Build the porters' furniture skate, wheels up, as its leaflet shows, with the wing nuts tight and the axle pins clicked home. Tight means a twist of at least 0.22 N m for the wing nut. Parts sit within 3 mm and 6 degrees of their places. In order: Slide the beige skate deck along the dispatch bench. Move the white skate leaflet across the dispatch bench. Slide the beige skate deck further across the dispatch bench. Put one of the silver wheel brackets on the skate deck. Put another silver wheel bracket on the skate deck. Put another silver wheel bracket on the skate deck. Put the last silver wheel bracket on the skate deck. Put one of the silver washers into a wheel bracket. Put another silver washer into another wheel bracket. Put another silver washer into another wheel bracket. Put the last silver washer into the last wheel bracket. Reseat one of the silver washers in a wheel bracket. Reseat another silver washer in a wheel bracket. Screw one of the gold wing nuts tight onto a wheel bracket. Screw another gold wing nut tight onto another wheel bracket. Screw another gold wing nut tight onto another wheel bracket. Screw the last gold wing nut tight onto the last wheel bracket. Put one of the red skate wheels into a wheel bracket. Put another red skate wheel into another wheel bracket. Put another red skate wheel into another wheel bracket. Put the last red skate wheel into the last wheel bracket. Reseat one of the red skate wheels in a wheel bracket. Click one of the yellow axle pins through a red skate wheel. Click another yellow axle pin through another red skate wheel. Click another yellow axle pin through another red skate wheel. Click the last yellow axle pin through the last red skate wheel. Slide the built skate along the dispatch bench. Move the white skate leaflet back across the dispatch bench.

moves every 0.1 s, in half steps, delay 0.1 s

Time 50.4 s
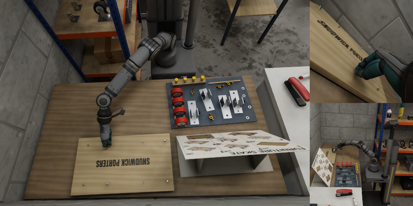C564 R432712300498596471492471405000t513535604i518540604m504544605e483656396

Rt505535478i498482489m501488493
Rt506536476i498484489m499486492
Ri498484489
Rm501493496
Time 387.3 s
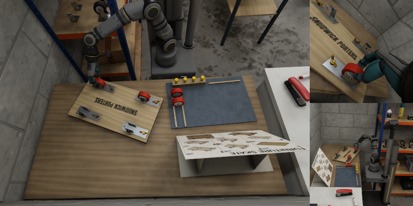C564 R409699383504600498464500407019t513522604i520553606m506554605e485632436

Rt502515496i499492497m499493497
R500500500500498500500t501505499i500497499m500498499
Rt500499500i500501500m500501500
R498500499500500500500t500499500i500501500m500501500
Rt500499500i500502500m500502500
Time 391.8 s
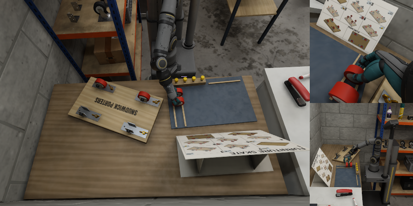C564 R517705354538592502508500400021t513520605i521553606m505553606e510629448

Rt502521493i498491496m500493496
Rt502521493i498490496m500492496
Rt502520494i499489497m500491497
hold
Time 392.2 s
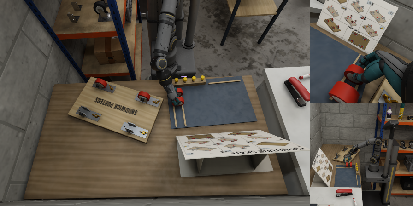C564 R517705354538592503508500400019t513522604i520553606m506554605e509629448

hold
R497476496i498489496m499491496
R490450493500502500500
R473412483500506500500e520502513
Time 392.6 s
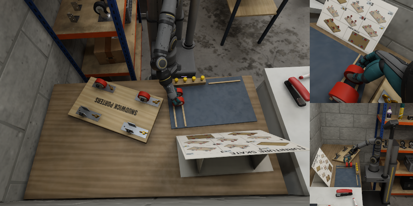C564 R517704354538592503508500400019t513522604i521553606m506554605e510629448

R453386473500510500500
R429378458500514500500
R407388445502518501500
R384418433502524501500
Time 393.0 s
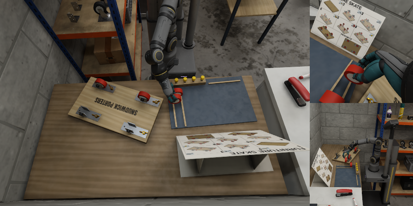C564 R510688350539592500503499400019t513522604i521553606m506553605e512629449

R369448423500528500500
R358474417500530500500
R353490414498530499500
R351498413500530500500
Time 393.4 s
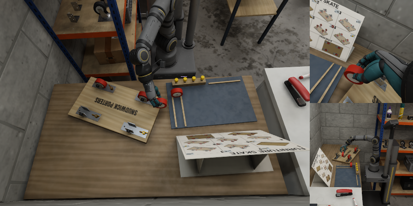C564 R491679339538592496489500401019t513522604i521553606m506553605e504629440

R351500413500530500500
R351502413499532502500
R358506417497530501500
R389530435497524501500
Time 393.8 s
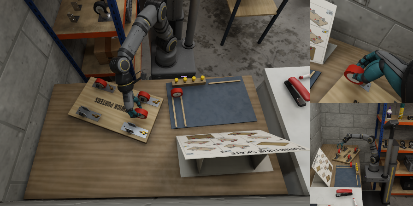C564 R469679326537592491474501403019t513522604i521553606m506553605e491632428

R428550456
R465550477499508502500
hold
hold
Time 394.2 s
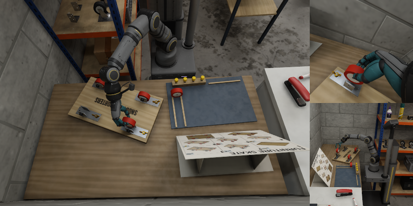C564 R457685319536592487466500406019t513522604i521553606m506553605e483638420

hold
hold
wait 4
Rt503520494
hold
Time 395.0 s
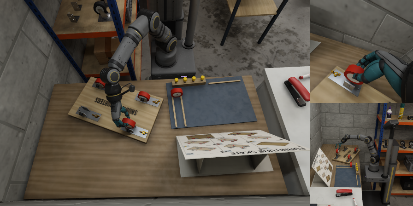C564 R457686318536592487466500406019t513522604i521553606m506553605e483638419

hold
R500504500501504498500
R498510499502508496500
R498522499502508496500
